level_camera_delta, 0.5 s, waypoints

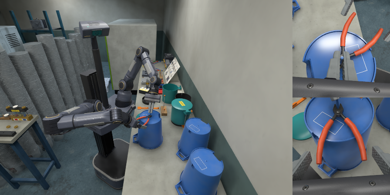R -50 657 715, 51 69 51, 71 0 -71, 110. L 30 622 795, -17 77 -62, -96 0 26, 4. Base. Camera 908, 0 54 84, 100 0 0

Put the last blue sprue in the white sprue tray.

R500500500500500500460 L499500501500499500496 B500499500
